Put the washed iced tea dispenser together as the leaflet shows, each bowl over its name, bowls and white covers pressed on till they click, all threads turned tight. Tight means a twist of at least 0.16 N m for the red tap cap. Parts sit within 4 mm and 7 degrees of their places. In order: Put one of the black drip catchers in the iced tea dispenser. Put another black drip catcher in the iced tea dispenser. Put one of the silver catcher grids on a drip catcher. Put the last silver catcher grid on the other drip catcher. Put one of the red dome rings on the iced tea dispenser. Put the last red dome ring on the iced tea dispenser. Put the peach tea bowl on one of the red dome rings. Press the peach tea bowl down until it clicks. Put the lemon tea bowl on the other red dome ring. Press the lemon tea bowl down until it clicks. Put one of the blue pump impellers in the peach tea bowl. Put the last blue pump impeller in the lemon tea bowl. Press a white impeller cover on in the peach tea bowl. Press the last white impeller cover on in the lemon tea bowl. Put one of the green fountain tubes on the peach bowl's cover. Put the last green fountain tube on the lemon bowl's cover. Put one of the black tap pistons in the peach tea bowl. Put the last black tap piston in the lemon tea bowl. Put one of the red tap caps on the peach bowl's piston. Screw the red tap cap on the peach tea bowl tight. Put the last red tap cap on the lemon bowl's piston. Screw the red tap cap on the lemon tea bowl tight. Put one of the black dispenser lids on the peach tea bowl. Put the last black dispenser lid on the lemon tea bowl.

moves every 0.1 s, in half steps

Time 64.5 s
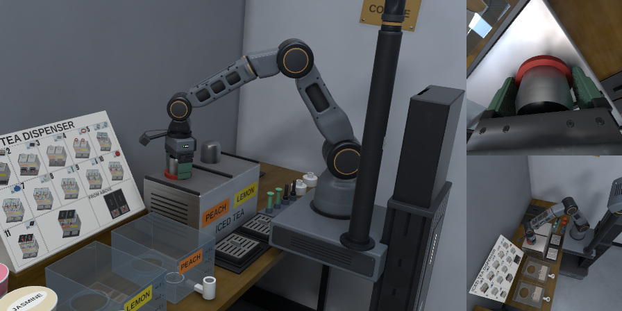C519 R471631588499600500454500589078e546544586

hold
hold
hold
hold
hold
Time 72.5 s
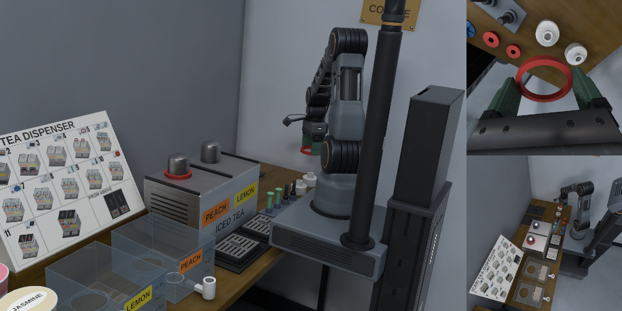C519 R580637675501600501479499598078e587536610

R397462440
R397462440
R396464441
R396464441
R397462440
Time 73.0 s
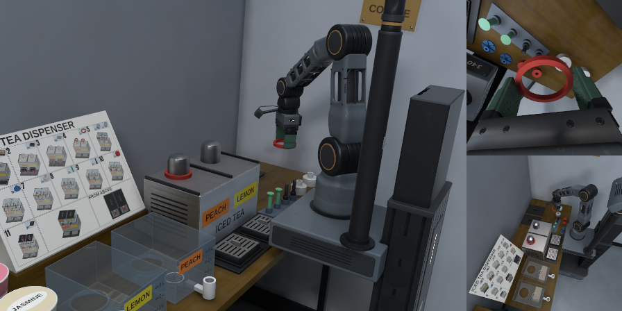C519 R554627659501600501479499598078e584533595

R397462440
R396462441
R397462443
R396462441
R396464441
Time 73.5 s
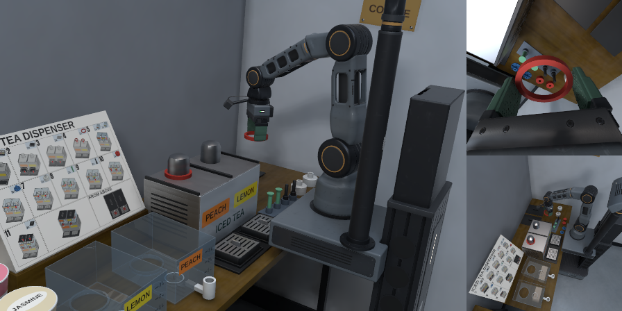C519 R527617643501600501479499598078e583532590

R396464441
R396464441
R395464440
R396470441
R404480445
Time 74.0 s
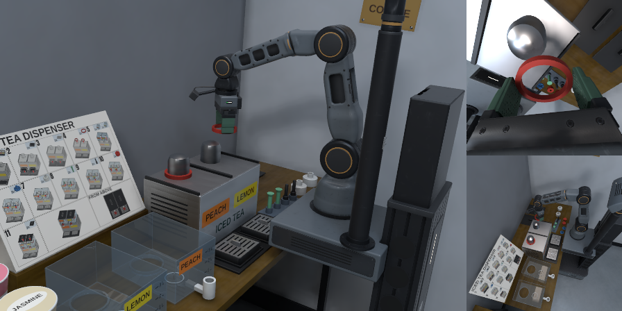C519 R500608628501600501479499598078e574533592

R415494451
R438510466
R463522481
R485518492
hold
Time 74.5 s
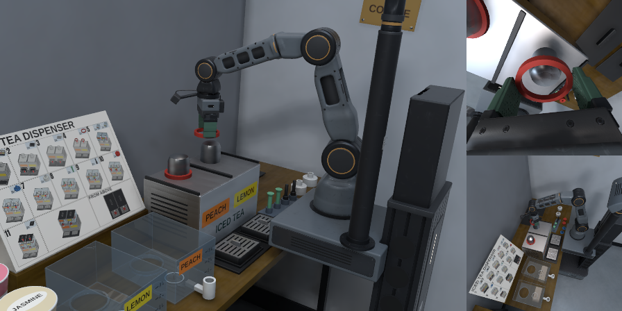C519 R489610622500600501479499598078e565536593

hold
hold
R513512503
R524522506
R521526506
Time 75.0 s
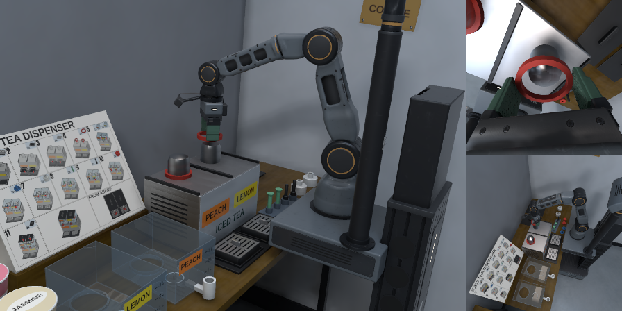C519 R492613622500600501479499598078e566536593

R510526502
R503528500
R500530500
R500538500
R500546500
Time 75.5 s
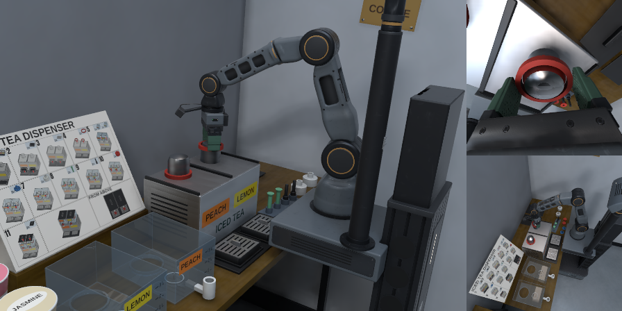C519 R493622623500600501479499598078e564536594

R500548500
R500548500
R500538500500500500500
R500526500
R500510500
